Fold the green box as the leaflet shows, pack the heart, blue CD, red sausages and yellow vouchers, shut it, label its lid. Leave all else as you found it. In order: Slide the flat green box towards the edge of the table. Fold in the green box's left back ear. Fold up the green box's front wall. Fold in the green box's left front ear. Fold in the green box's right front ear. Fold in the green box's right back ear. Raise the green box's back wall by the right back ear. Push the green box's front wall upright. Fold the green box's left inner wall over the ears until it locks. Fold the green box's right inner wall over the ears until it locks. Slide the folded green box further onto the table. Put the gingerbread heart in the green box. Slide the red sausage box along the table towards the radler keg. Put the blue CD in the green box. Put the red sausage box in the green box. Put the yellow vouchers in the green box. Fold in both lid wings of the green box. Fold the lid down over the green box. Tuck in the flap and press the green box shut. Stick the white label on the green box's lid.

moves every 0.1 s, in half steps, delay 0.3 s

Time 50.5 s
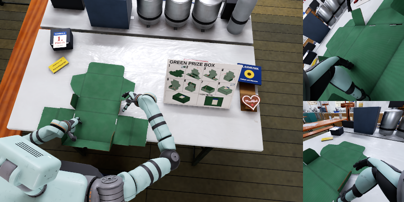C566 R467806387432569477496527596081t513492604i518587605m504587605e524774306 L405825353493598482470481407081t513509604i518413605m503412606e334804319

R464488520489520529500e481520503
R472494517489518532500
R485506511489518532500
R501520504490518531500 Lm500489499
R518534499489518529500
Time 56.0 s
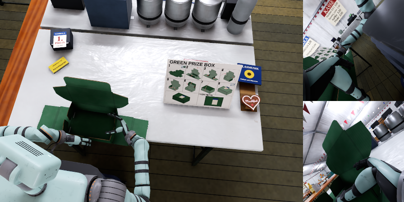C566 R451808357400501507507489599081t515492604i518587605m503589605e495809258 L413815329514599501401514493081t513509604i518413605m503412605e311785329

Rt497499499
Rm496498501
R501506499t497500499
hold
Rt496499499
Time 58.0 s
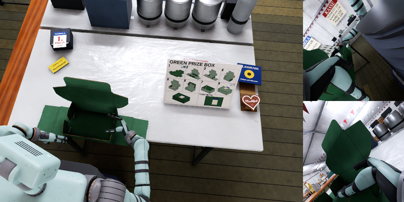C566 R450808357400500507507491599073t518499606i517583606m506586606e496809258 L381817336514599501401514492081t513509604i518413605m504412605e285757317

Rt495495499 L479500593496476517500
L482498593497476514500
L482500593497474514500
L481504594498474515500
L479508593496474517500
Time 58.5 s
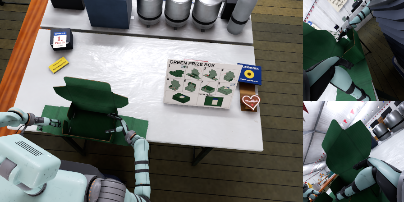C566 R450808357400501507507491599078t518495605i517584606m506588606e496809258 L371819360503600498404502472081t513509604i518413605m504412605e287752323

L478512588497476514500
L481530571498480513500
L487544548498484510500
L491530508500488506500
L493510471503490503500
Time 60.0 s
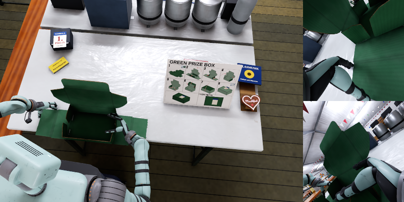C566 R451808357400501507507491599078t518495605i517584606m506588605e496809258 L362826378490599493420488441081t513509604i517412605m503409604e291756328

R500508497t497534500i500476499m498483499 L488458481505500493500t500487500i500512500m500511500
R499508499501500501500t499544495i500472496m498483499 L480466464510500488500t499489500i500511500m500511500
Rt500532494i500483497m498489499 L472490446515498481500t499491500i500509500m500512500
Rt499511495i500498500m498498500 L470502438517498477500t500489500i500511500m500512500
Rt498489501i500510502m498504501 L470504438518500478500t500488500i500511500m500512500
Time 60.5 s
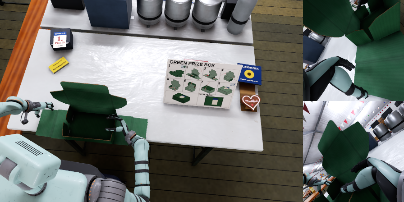C566 R450809357400501507507489599039t515518607i517564607m506573605e495809258 L360821376494600496420493440064t513497605i517423606m504419605e288752325

R501504499t498477504i500516502m498508501 L470506438518500478500i500510500m500511500
Rt497472504i500516501m498508501 L471508437517498477500t501490498i500505499m500504499
Rt496475502i500513500m498507500 L472512434517498477500t500500499i500503500m500502500
Rt496481500i500509499 L469516434517498477500t500495499i500506499m500503499
Rt495485499i500506499m498503499 L466518433518498478500t501483496i500514497m500508499
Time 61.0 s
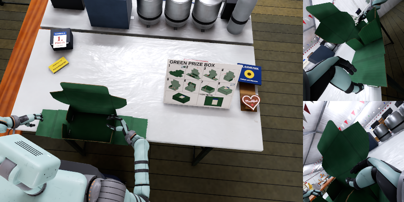C566 R451809357400501507507489599035t517524605i517567607m506574606e495809259 L351822358517598514423522440031t513482605i518438606m504438605e277745301

Rt495488499i500505499 L467522438518498478500t500498500i500502500m500501500
Rt494489499m498501500 L477530445518498478500t500506501i500495501
Ri500503500m497501500 L488536454518496478500t499511502
Rt493492499 L503548465518496478500
Rt493493499 L514556477518498478500i500498500
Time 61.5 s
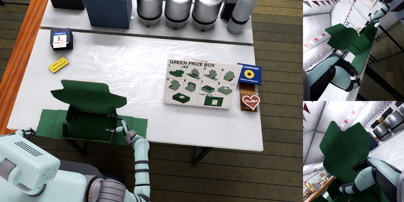C566 R451809357400501507506489599059t520508606i517578606m506580605e495809259 L344828342537588530431548445021t513475603i518444605m504440605e276752277

Rt493493499 L522560491518498478500
L522556507515498481500
Rt493493499 L518538538509500489500
Ri500501500 L512518560
L507504546500500500500
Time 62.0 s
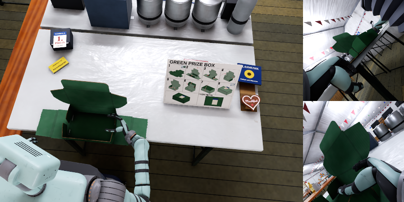C566 R451808357400501507506489599063t520505606i517580606m506581605e496809259 L347843338553572545445569454030t512482604i518439605m504439605e284773270

hold
Rt493497499i500498500 L500496500
Rt493499499i500497500m498499500
hold
Rt493496500
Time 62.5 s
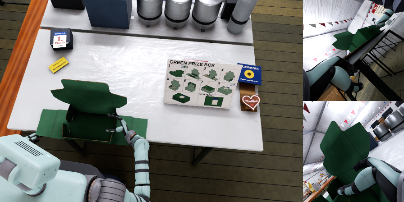C566 R451808357400501507506489599065t520504606i517581606m506581605e495809259 L349846346554570546446571455030t512482604i518439605m504439605e286778276

Ri500501500
Rt493494500m497500501
Rt493495499
R500508497501500501500 L503462500499504501500
R500510497503500503500t493500499i500498500m497498500 L501398501499510501500
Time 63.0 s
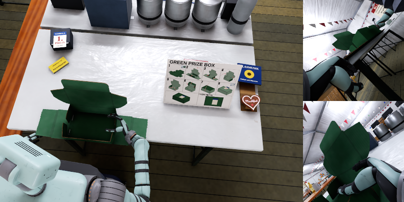C566 R451809357400501507506489599063t520504606i517579606m506581605e495809259 L349846346554570546446571455030t512482604i518439605m504439605e286778276

R500512497504500502500t493504500i500494501m498496500 L513360502499516501500
R500514497504500502500 L528360501497520503500
R500514497t493497499i500499500m498498500 L547374501497524503500
Rt492492499i500502499m497500500 L561390501499526501500
Rt492489499i500504499m497501500 L576408503500530497500
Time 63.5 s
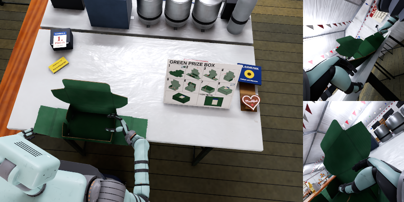C566 R450809357400501506506486599053t521512606i517575607m506579605e494809259 L351821346557573539440569460030t512482604i518439605m504440605e277758279

Rt492488499i500504499 L590426507503534492500
Rt492488499m497501500 L600450511505534485500
R500512494i500502500 L603476514506532480500
Rt491489499i500502500 L593506515506530480500
L574538513504528483500
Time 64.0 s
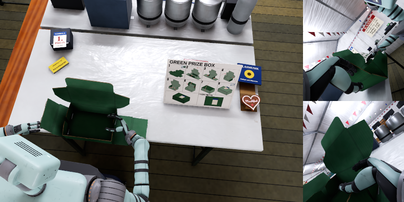C566 R450809357400501506506486599057t522510606i517578605m507581605e494809259 L373799347569569522434572479030t512482604i518440605m504439605e277750297

L559546511500526494500
L546532509500526511500
Rt490491499 L534516510499524528500i500498500
L526508511501518545500
L518506508502514555500
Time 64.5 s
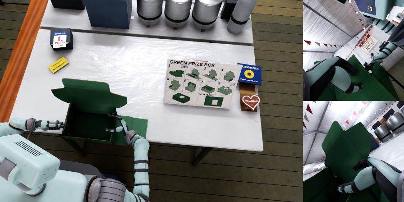C566 R450809357400502506506486599061t522508606i518580606m507581605e494809259 L392806350578563503437578498030t512482604i518439605m504439605e288766317

Ri500501500 L515512505502510555500i500501500
Rt491494499i500499500 L513520502503504554500
Rt491496499m497499500 L511528500505500550500
Rt491496499i500498500 L508538500504500545500m500502502
L507540499503500541500
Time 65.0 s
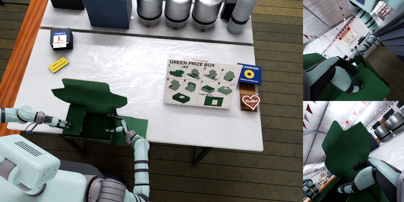C566 R450809357400502506506487599062t522506606i518580606m507581605e494809259 L396811352542591496410543508031t512482604i518439605m504438604e298743340

Rt490492499i500501500 L503540500503500536500t501494500i500503500m500501500
Rt490491499 L499538501503500527500t501492499i500505500m500502499
Rt490490499m497501500 L497526500502500520500t501491498i500506499m500503498
L499512499t500492498i500507499m500504499
Lt500495499i500505499
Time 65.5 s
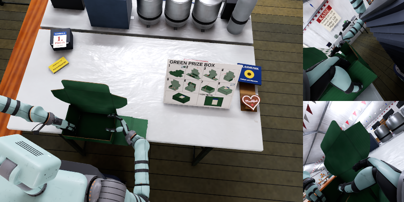C566 R451809357400501506506487599058t523509606i518579606m507580605e494809259 L396822352510600499401510508028t513479604i518439605m504438606e321726356

Rt490491499i500501500 Lt500498500i500503500m500501500
Lt500499500i500502500
L499500499t500490498i500509498m500504499
Rm497501500 L497498500t501488497i500510497
Ri500499500 L497498503500502497500t501487497i499511497m500506499
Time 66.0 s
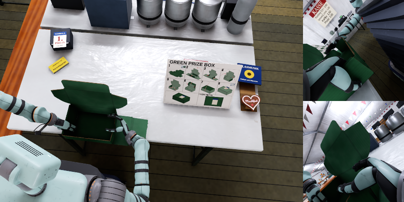C566 R451809357400501506506487599061t523507606i518580606m507580605e494809259 L396823352505600500401505508024t513477604i518441605m504440605e325724357

Rt490494499 L497498503i499512497
Rt490495499i500498500m497500500 L496498504499502499500t501486496i499513497m500506498
L496498504499502499500m500507498
Rt490494499 L496498501500502494500t500485495i500514496
Rt490492499i500501500 L497496500499500490500
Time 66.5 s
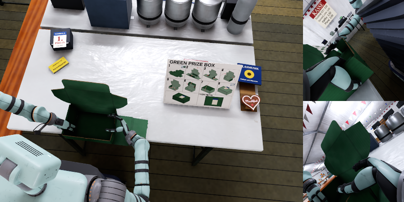C566 R451809357400502506506487599061t522507606i518580606m507580605e494809259 L395823353506600499401506510020t513474604i518442605m504441605e323725357

Rm497501500 L496496501499500487500t501482494i499516495m500508498
L496496498499500487500
Ri500501500 L497494500499500487500t501481493i499516495m500508498
L499494499499500487500t502481492i500516494m500508497
Rt491495499i500499500m497499500 L499496499499500487500t502480491i500515494
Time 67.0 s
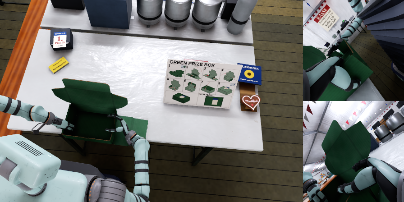C566 R451809357400502506506486599062t522506606i518580606m507581605e494809259 L395823353513599499401513510015t513472603i518445605m503444605e318729355

Rt491498499i500497500m497498500 L499496499498500486500t502480492i499514495m500506498
Rt491499499 L501494499498500489500t502480491i499512495
Rt491496499 L501494499t503478491i499513495
Rt491493499i500501500m497500500 Lt503476489m501504498
Rt491491499 Lt503476488i499513494
